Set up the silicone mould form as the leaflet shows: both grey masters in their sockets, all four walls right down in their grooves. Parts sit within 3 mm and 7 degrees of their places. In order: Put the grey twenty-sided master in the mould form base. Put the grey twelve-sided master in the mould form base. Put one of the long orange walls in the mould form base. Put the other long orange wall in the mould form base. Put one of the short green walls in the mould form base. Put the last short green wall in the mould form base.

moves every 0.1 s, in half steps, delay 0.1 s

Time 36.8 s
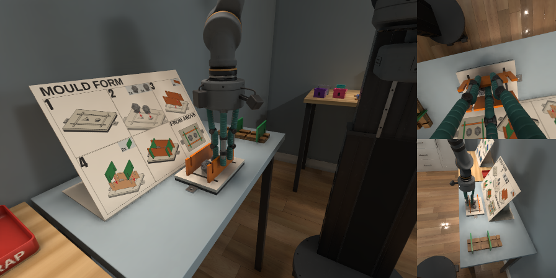C522 R509561367500600501497501400027e536434365

R529452542
R548476570
R556492585
R558500587
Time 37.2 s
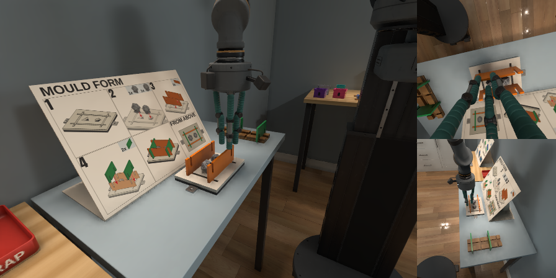C522 R517554378500600500497500400027e542426375

R558502586
R558500586
R558500586
R558500586
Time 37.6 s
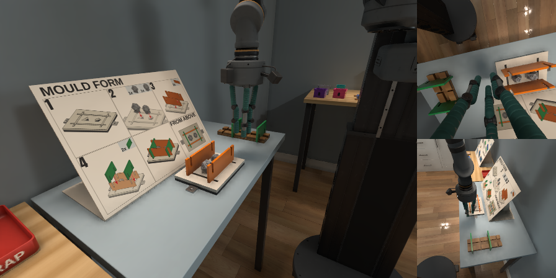C522 R531554399500600500498500400027e546423392

R558500586
R559500584500500498500
R559500584
R555502581
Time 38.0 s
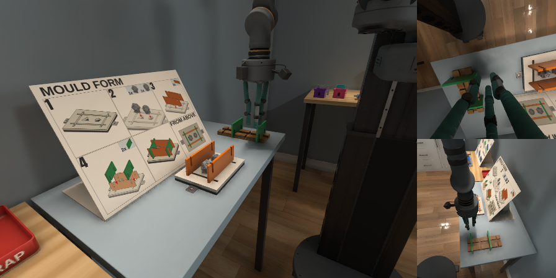C522 R542554415500600500498500400027e554422409

R545506564
R533510546
R515510524
R503506508
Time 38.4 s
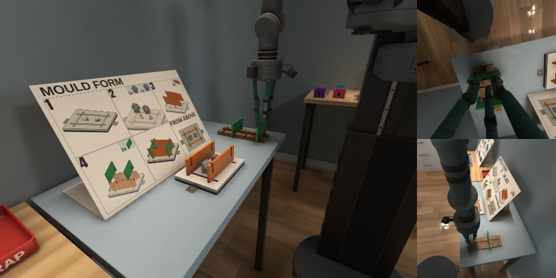C522 R551556428500600500498500400027e558424420

R500504500
hold
hold
hold
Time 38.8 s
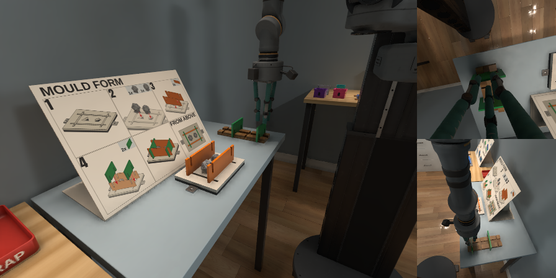C522 R551556428500600500497500400027e558424420

R498516498
R498532498
R500534500
R500524502
